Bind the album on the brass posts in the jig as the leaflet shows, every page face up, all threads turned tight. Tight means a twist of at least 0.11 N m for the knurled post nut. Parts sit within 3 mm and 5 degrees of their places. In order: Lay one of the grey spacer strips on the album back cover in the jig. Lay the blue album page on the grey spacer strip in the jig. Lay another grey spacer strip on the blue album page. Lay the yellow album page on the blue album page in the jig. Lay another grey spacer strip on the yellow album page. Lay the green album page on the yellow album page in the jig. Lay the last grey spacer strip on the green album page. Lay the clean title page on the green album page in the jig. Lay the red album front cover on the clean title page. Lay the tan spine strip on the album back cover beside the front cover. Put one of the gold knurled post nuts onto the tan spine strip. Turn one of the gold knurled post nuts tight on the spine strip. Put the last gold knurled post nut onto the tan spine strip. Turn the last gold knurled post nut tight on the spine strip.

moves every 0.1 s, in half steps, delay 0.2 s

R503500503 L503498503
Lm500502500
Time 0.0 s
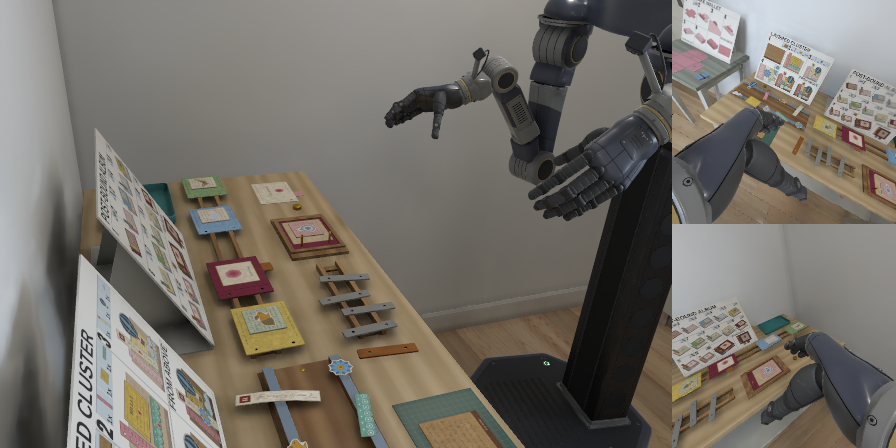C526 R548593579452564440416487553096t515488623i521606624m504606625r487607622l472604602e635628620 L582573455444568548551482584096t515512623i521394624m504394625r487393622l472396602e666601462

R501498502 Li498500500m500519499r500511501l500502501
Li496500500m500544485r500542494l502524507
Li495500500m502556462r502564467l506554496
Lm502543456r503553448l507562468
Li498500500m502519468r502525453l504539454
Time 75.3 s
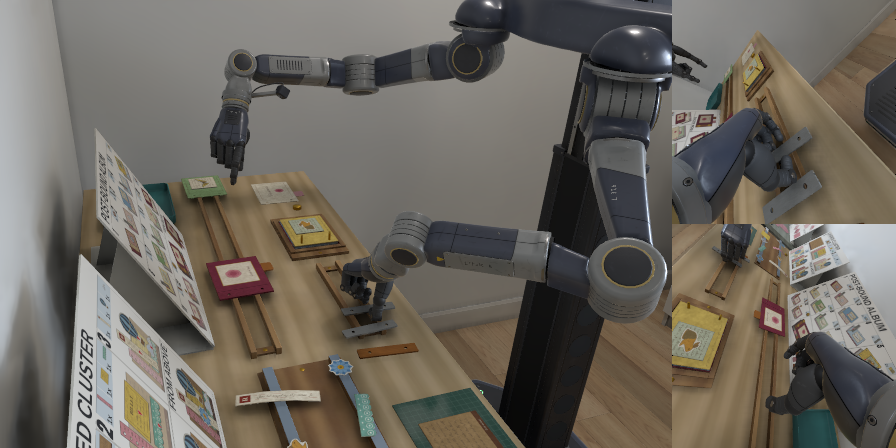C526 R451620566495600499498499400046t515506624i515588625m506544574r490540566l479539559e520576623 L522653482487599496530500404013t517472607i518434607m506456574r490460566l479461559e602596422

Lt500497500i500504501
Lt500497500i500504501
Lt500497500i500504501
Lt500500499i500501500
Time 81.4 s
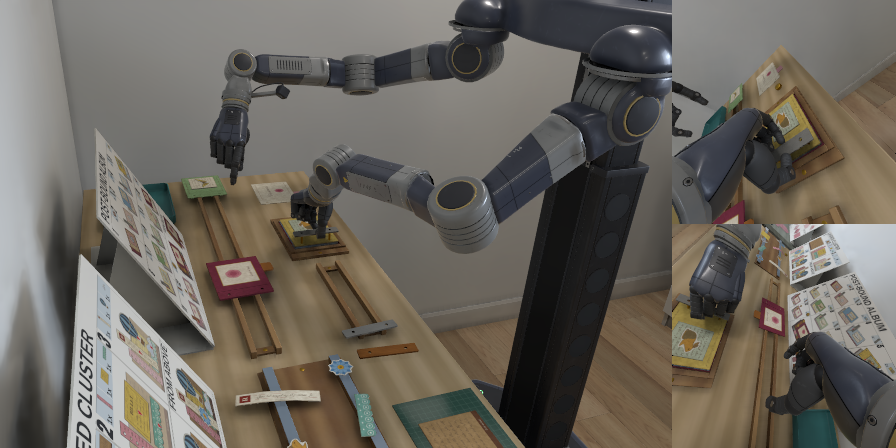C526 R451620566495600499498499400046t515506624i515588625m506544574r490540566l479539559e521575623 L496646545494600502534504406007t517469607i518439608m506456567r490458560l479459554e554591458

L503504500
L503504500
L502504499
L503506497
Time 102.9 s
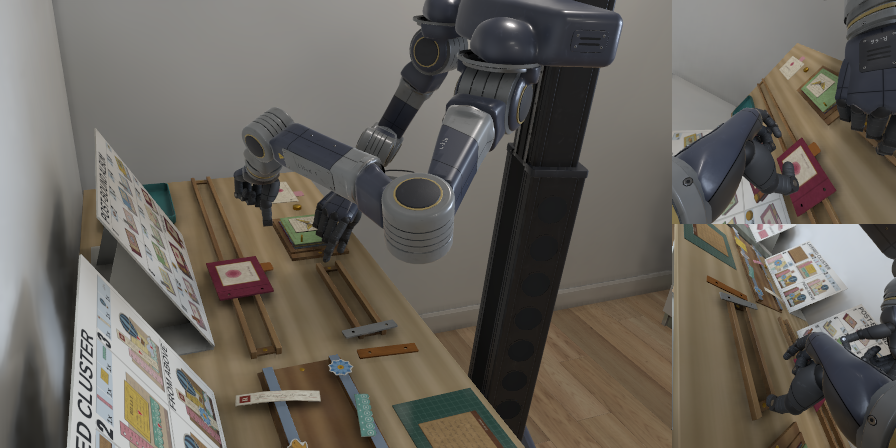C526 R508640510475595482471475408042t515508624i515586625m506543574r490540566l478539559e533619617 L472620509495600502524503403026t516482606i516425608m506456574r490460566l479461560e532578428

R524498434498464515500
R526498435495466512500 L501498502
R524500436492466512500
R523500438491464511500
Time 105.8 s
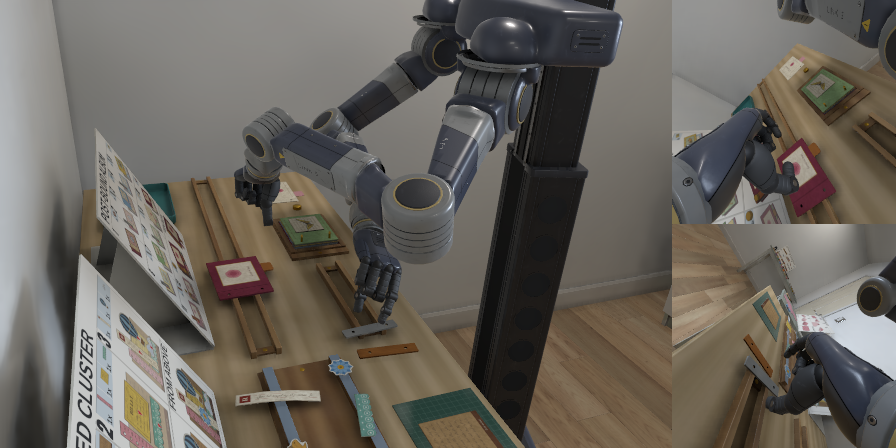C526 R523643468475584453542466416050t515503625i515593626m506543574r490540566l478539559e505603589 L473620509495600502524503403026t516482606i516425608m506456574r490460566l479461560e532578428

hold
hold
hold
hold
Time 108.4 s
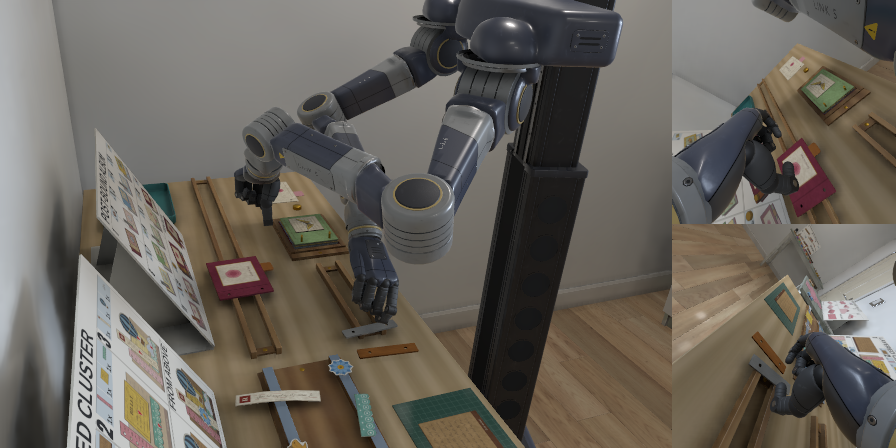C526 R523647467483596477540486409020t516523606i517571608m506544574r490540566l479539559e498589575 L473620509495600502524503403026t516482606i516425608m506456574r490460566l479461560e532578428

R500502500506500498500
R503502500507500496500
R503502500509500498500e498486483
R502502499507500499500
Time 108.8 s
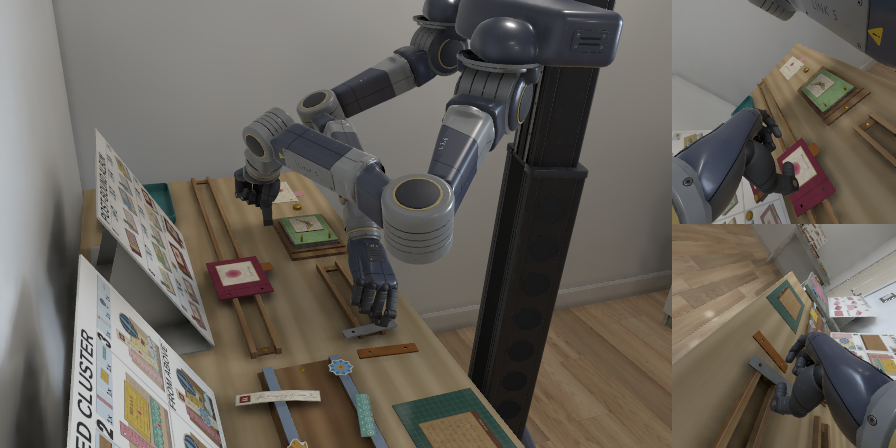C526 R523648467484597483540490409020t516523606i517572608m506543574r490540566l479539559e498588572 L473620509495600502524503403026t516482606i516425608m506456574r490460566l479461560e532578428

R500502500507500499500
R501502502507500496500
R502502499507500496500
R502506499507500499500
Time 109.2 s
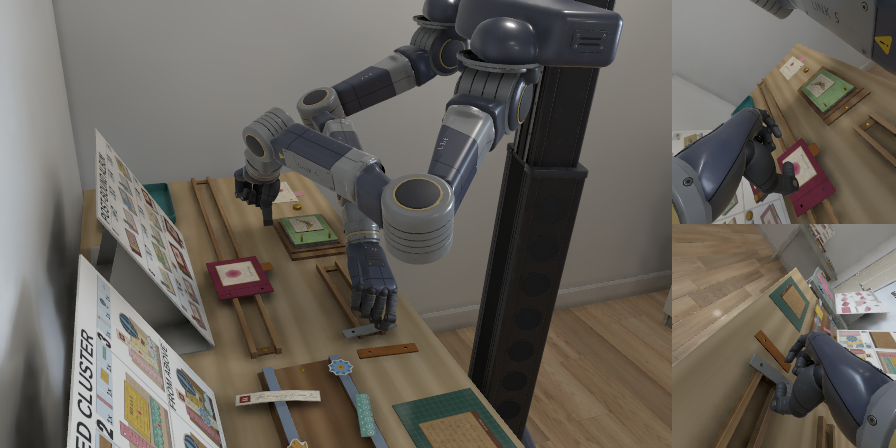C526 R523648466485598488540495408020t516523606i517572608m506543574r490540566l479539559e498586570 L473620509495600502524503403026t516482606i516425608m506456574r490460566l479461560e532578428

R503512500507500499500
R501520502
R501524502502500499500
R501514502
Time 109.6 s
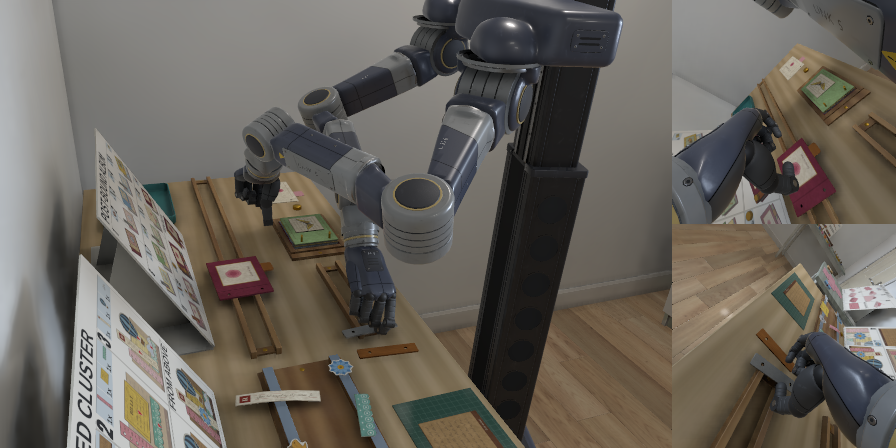C526 R523651466487599494540500408020t516523606i517572608m506543574r490540566l479539559e500586567 L473620509495600502524503403026t516482606i516425608m506456574r490460566l479461560e532578428

R501504502
hold
hold
Rt501504500i500496500
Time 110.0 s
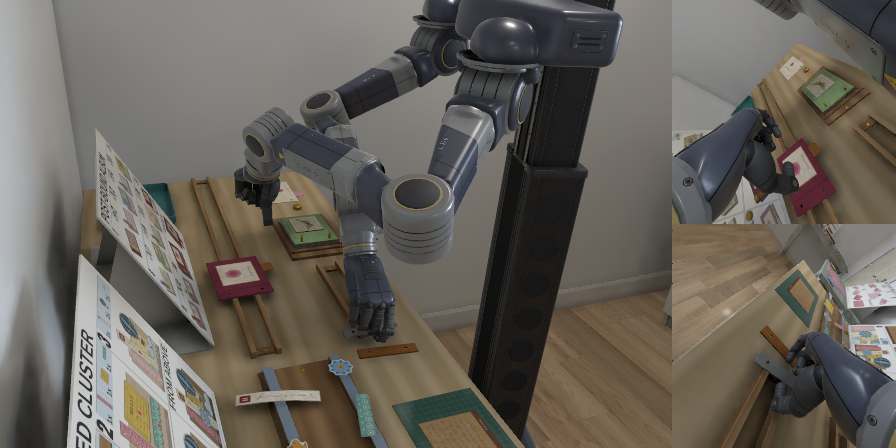C526 R523654466488599494540500408020t516523606i517572608m506543574r490540566l479539559e500587566 L472620509495600502524503403026t516482606i516425608m506456574r490460566l479461560e532578428

Ri500495500
Rt501504500i500495500
Ri501495500
Ri500495500
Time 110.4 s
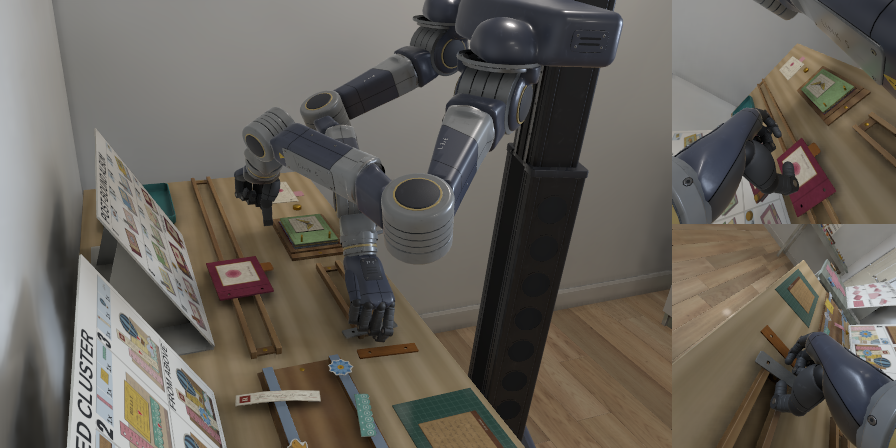C526 R523654466488599494540500408015t517526606i517568608m506543574r490540566l479539559e500587566 L473620509495600502524503403026t516482606i516425608m506456574r490460566l479461560e532578428

Rt500502500i500495500
Rt500503500i500495500
Rt500503500i500495500
Rt500504500i500495500
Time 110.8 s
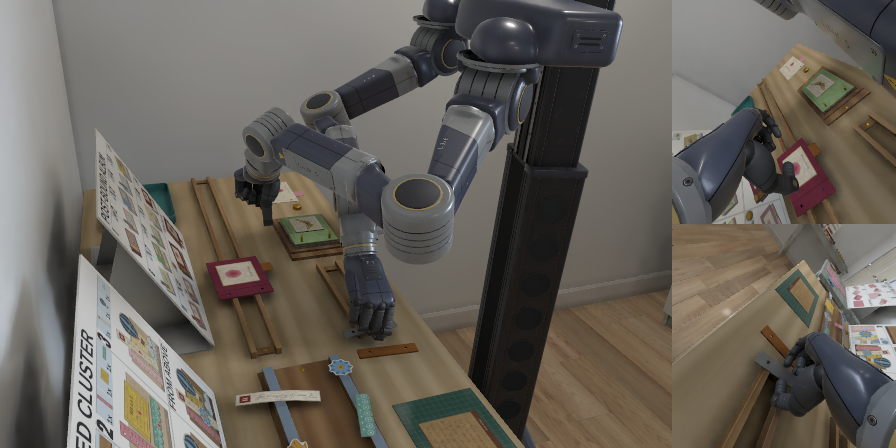C526 R523654466488599494540500408009t517529606i518562608m506543574r490540566l479539559e500587566 L473620509495600502524503403026t516482606i516425608m506456574r490460566l479461560e532578428

Rt500500499i500499499
Rt501502498i501497497m500500498r500500498l500500499
Rt501504498i501495497m500500497r500500497l501500497
Rt501505498m500500497
Ri501494497m500500497r500500497
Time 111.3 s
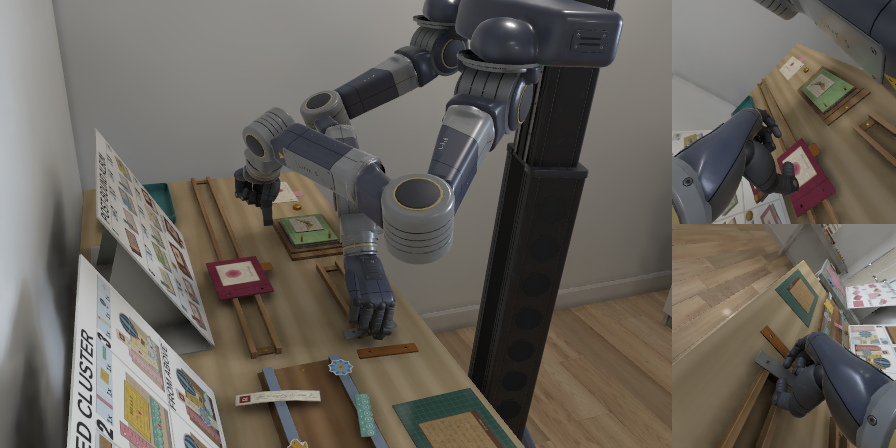C526 R523654466488599494540500408008t518530606i518561608m506543573r490540565l479539559e500587566 L473620509495600502524503403026t516482606i516425608m506456574r490460566l479461560e532578428

Rt500504498i501493497m500500497r500500497l501500498
Rm500500497l500500498
Rm500500497r500500497l500500498
Rm500500497l500500498
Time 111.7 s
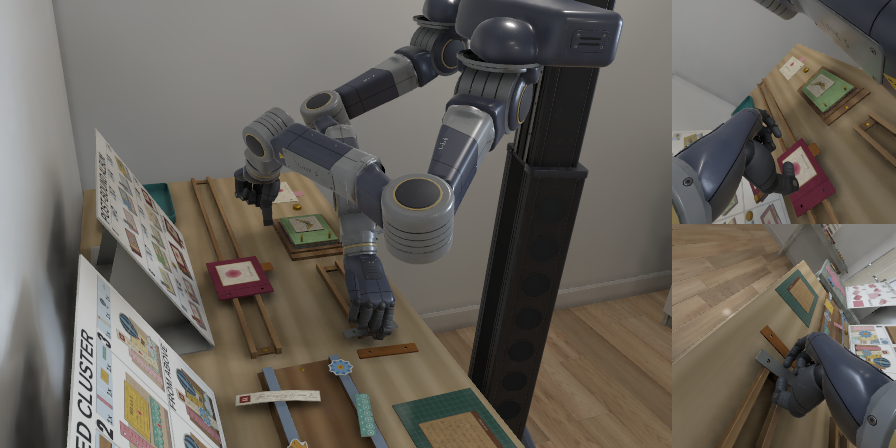C526 R523653466488599494540500408007t518531606i518561608m506544570r490540562l479539556e500587566 L473620509495600502524503403026t516482606i516425608m506456574r490460566l479461560e532578428

Rm500500497r500501497l500501498
R501498502
R501492502m500500497r500501498l500501498
R503486503
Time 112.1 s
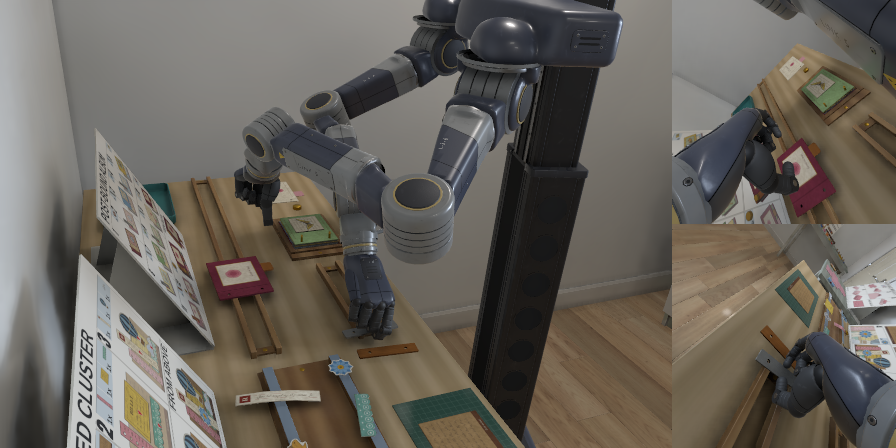C526 R523653466488599494540500408007t518531606i518561608m506544566r490540559l479540553e500587566 L473620509495600502524503403026t516482606i516425608m506456574r490460566l479461560e532578428

R501482502
R501478502m500501499r500501499l500501499e493484498
R503470503
R502462506
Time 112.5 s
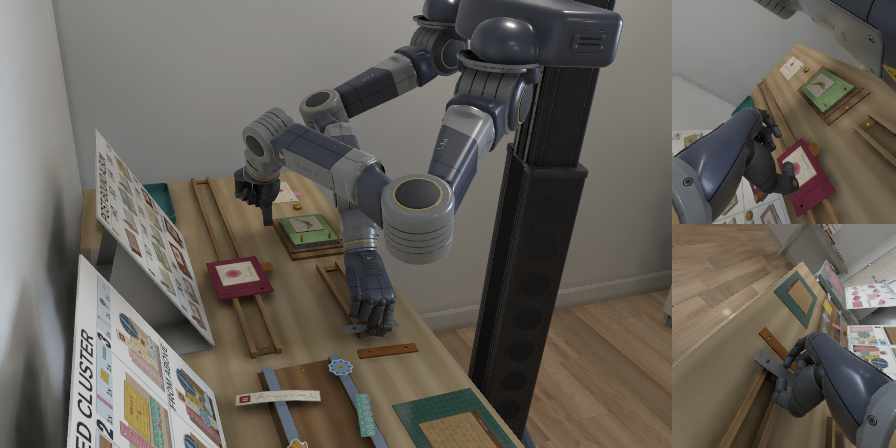C526 R523651466488599494540500408007t518531607i518561608m506544563r490541557l478541552e499585566 L473620509495600502524503403026t516482606i516425608m506456574r490460566l479461560e532578428

R496458517r499501499
R491460535
R481476564502502499500e476492561
R473492587e477500584
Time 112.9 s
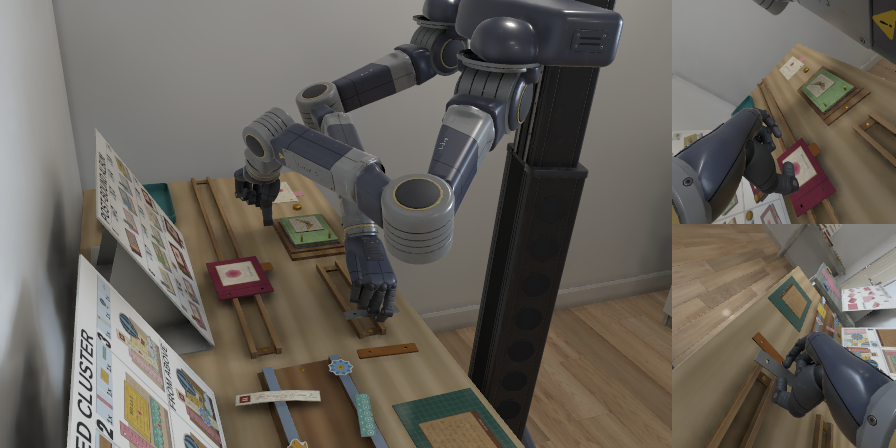C526 R522643468488599494540500408007t518531607i518561608m506545563r490542556l478542551e496582571 L473620509495600502524503403026t516482606i516425608m506456574r490460566l479461560e532578428

R469498596502502499500e483506597
R469500599502502499500e490504599
R469500599502502499500e496500602
R470500600502502499500e504500602
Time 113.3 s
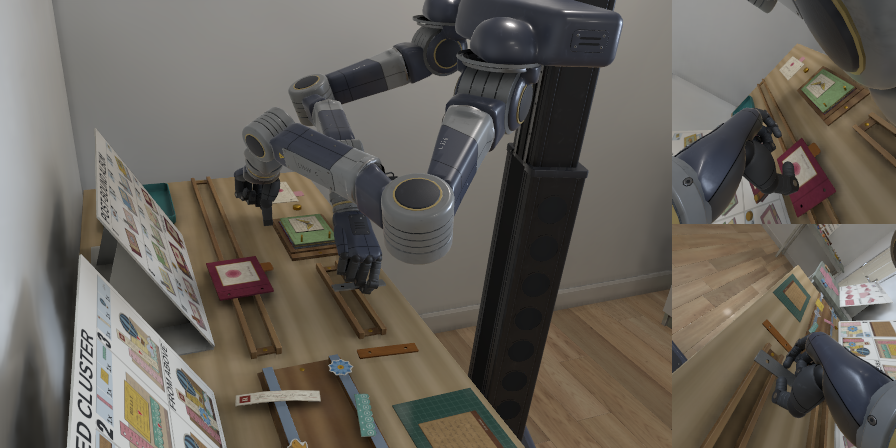C526 R516640487488599495538500408007t518531607i518561608m506545563r490542556l478542551e492582591 L472620509495600502524503403026t516482606i516425608m506456574r490460566l479461560e532578428

R470500600502502499500e512498601
R469500599503502497500e520498599
R469502599503502497500e526494597
R469502599500502497500e533490596
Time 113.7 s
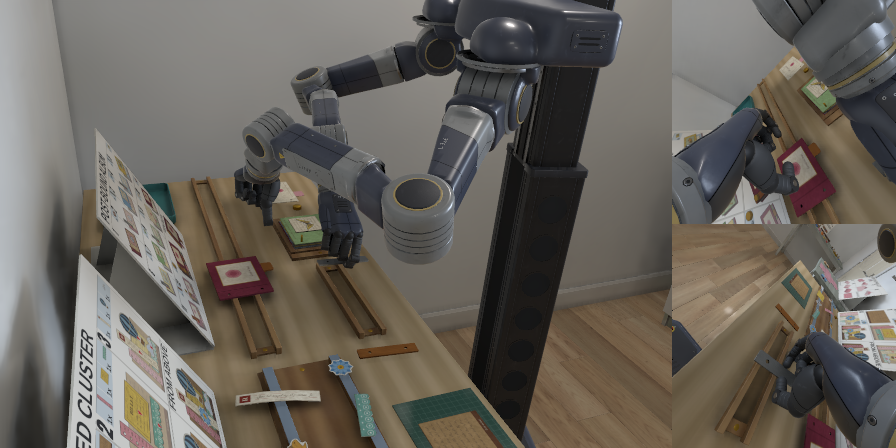C526 R509640505489599495537500407007t518531607i518561608m506545563r490542556l478542551e493582608 L473620509495600502524503403026t516482606i516425608m506456574r490460566l479461560e532579428

R469500599500502497500e539490591
R471498597502502499500e544488584
R471500592502502499500
R473504585503502497500
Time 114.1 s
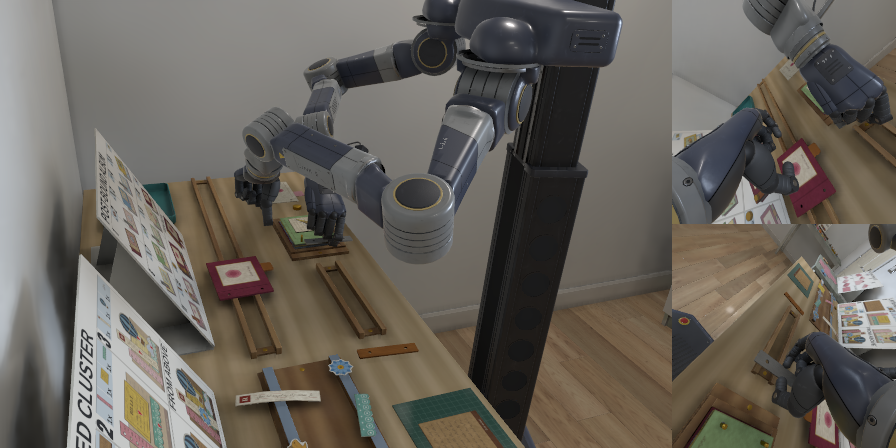C526 R502641527491599496535499406007t518531607i518561608m506545563r490542556l478542551e501580629 L473620509495600502524503403026t516482606i516425608m506456574r490460566l479461560e532579428

R478508569
R482510555
R487512543e524498524
R491512532500502500500e517498517
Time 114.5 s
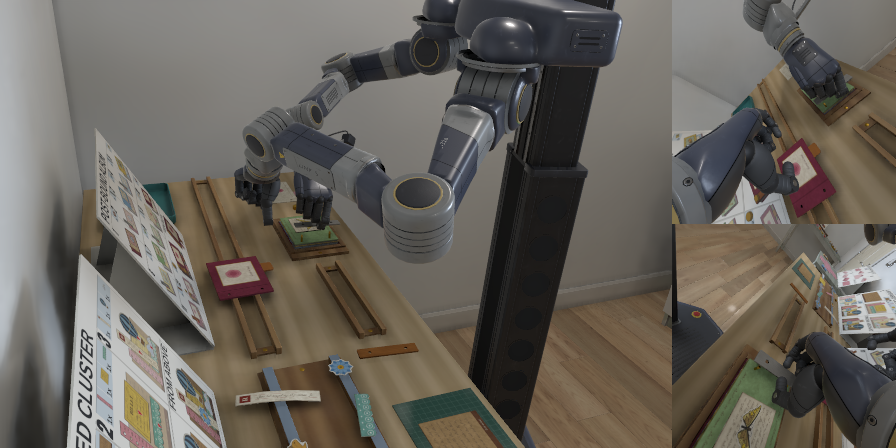C526 R495642546492600497534500406007t518531607i518561608m506545563r490542556l478542551e513580645 L473620510495600502524503403026t516482606i516425608m506456574r490460566l479461560e532578428

R495508518
hold
hold
Rt498504497r500501500
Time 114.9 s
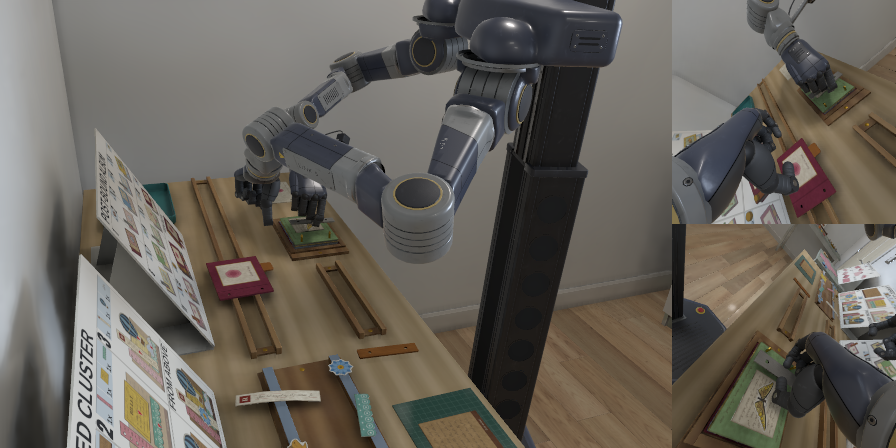C526 R493644552492600496533499406007t518531607i518561608m506545563r490542556l478542551e516580648 L473620510495600502524503403026t516482606i516425608m506456574r490460566l479461560e532578428

hold
hold
hold
hold
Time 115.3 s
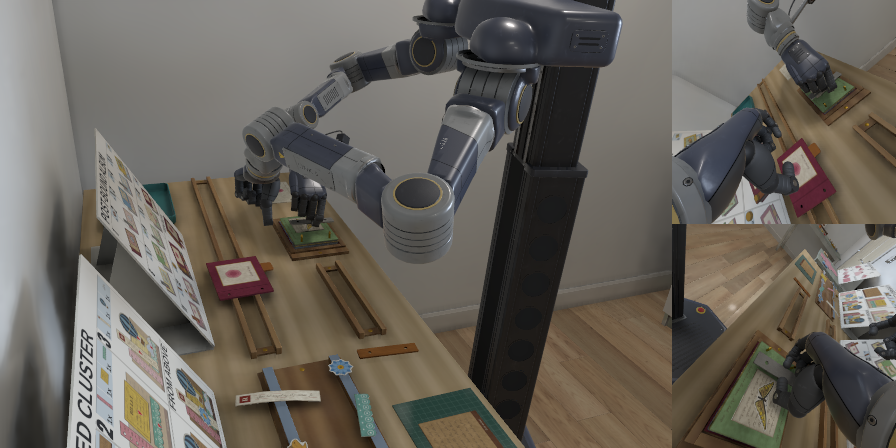C526 R493644552492600497533500406007t517531607i518561609m506545563r490543556l478542551e515579647 L472620510495600502524503403026t516482606i516425608m506456574r490460566l479461560e532578428

R502498499
hold
hold
hold
R507500486502502499500
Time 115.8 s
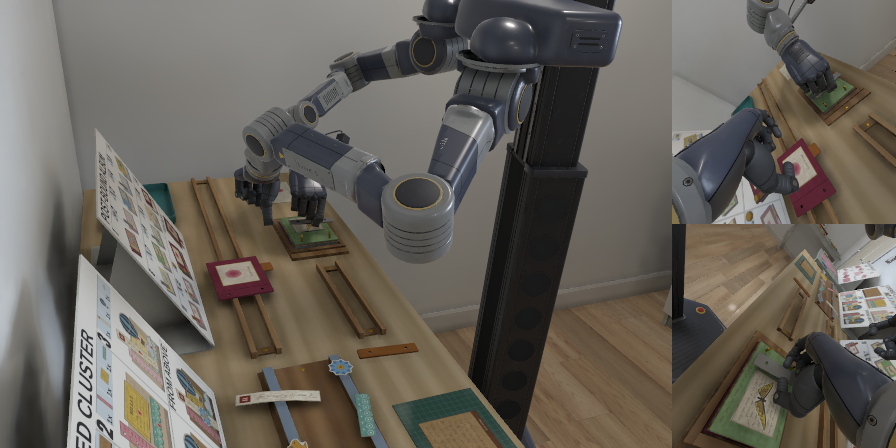C526 R493644552492600497533500406007t516531607i518561609m506545563r490543556l478542551e515579647 L472620510495600502524503403026t516482606i516425608m506456574r490460566l479461560e532578428

R512500471503504497500
R515498463503504495500
R515500466503504495500
R510506478
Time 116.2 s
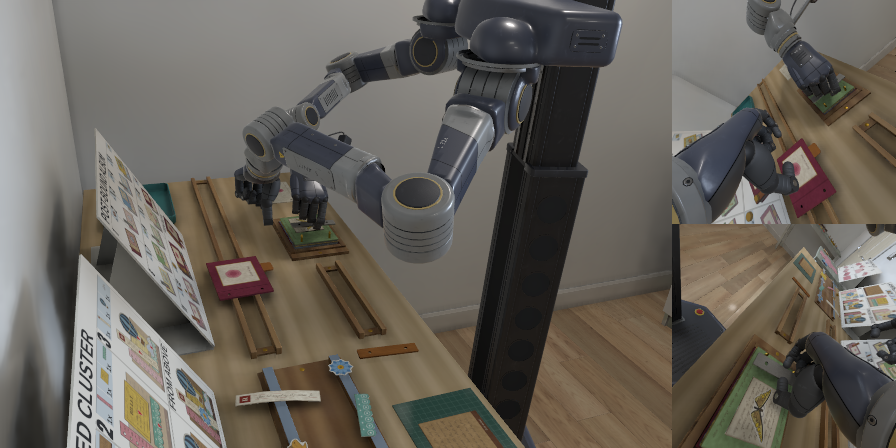C526 R495644547494600499531501405007t516531607i518561609m506545563r490543556l478542551e511580644 L473620510495600502524503403026t516482606i516425608m506456574r490460566l479461560e532578428

R506510492
R504508499
hold
hold
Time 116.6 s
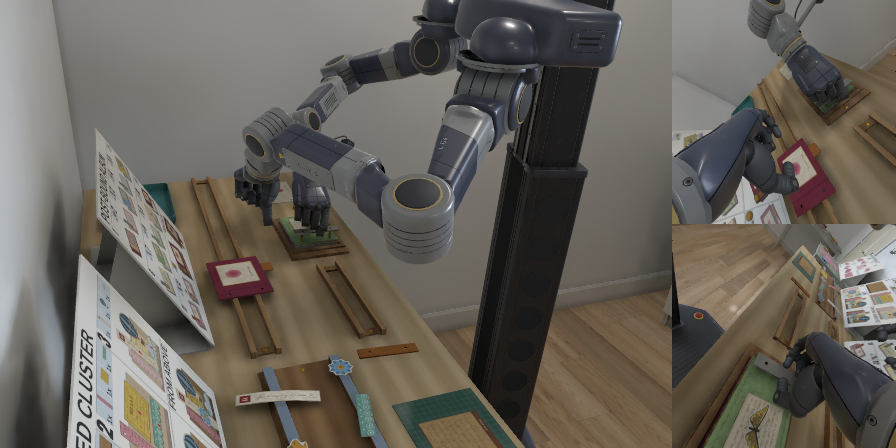C526 R497646544495600500530501405007t516531607i518561609m506545563r490543556l478542551e510581641 L472620510495600502524503403026t516482606i516425608m506456574r490460566l479461560e532578428

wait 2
R501498502503502500500t501503498i501494497
Rt501502498
R502500499504502502500i501495497m500500501
Rr500500501l501500501
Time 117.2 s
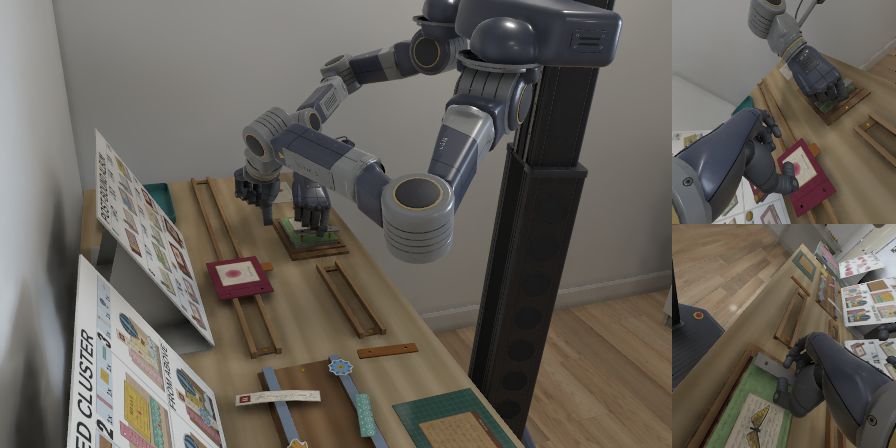C526 R496646544495600501529502404007t517531607i518561609m506545563r490543556l478542551e509580641 L472620510495600502524503403026t516482606i516425608m506456574r490460566l479461560e532578428

R503502500m500500502
R501504502t499501498r500499502l501499502
R501504502i501496498m500500502
R501504502
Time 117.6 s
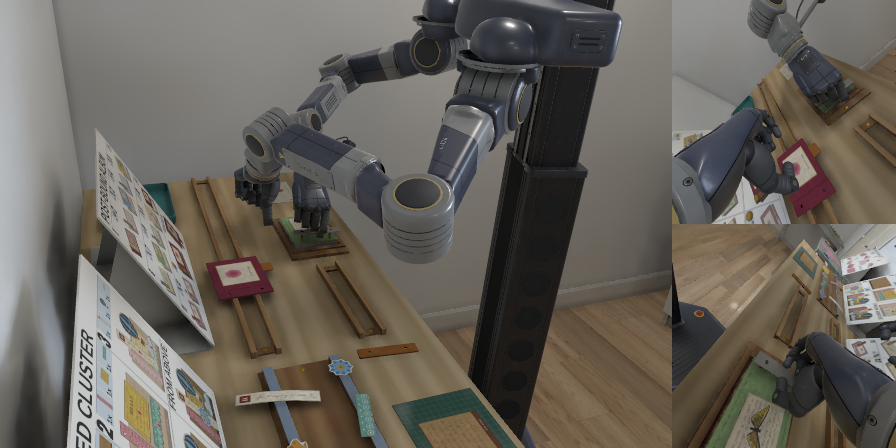C526 R496646544495600502528504404007t518531607i518561608m506545565r490543557l479541552e509580640 L472620510495600502524503403026t516482606i516425608m506456574r490460566l479461560e532578428

R503506500r500500501l500500501
R503506500m500500501
R503506500t500501499e499498498
R501506502e499498498
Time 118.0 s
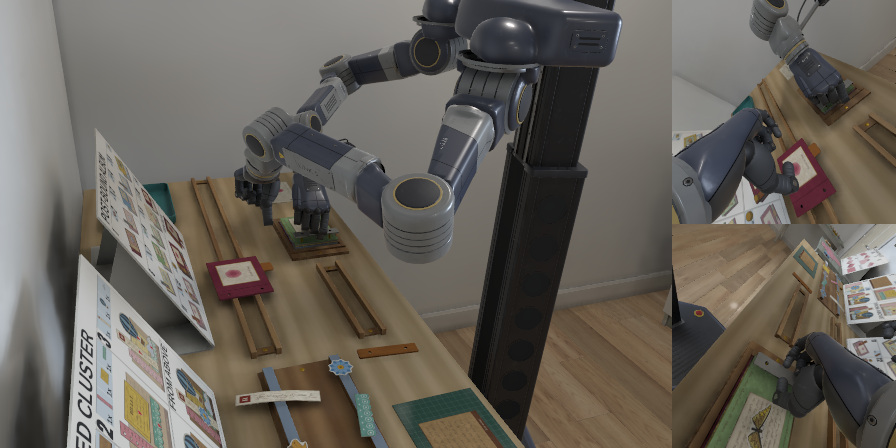C526 R496647544495600502528504404008t517530606i518561608m506544566r490542559l478541553e509581640 L472620510495600502524503403026t516482606i516425608m506456574r490460566l479461560e532578428

R501504502e499500498
R503502500
hold
hold
